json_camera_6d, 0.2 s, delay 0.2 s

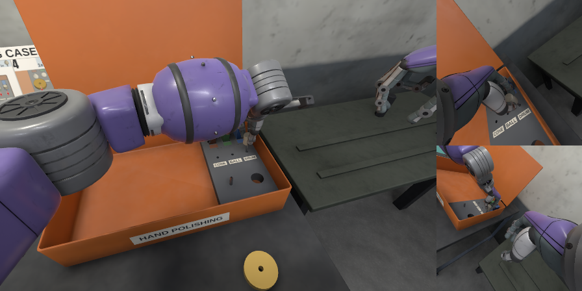R 329 -64 368, 0 72 69, -65 -53 55, 31, tips 15 24 125, 23 70 126, 6 69 125, -10 40 66. L 80 -24 540, 4 72 69, 17 68 -72, 15, tips 15 -31 124, 24 -61 125, 6 -61 125, -10 -43 55. Base. Head -12 44. Camera 451, 0 -72 -69
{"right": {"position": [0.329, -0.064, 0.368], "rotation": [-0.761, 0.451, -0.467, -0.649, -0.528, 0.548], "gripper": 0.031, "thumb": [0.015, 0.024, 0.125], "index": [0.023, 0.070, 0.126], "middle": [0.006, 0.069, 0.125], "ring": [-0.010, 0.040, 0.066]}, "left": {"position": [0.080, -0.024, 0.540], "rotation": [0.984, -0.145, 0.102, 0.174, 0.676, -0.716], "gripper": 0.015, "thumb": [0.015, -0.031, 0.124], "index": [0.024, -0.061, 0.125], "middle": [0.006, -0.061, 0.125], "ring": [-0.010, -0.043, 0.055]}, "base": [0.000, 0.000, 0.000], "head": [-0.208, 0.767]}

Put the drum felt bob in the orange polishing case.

{"right": {"position": [0.329, -0.064, 0.368], "rotation": [-0.761, 0.451, -0.467, -0.649, -0.528, 0.548], "gripper": 0.031, "thumb": [0.015, 0.024, 0.125], "index": [0.023, 0.070, 0.126], "middle": [0.006, 0.070, 0.125], "ring": [-0.010, 0.041, 0.066]}, "left": {"position": [0.080, -0.019, 0.545], "rotation": [0.984, -0.146, 0.102, 0.174, 0.675, -0.717], "gripper": 0.000, "thumb": [0.016, -0.044, 0.120], "index": [0.023, -0.056, 0.124], "middle": [0.006, -0.053, 0.122], "ring": [-0.010, -0.043, 0.055]}, "base": [0.000, 0.000, 0.000], "head": [-0.207, 0.766]}
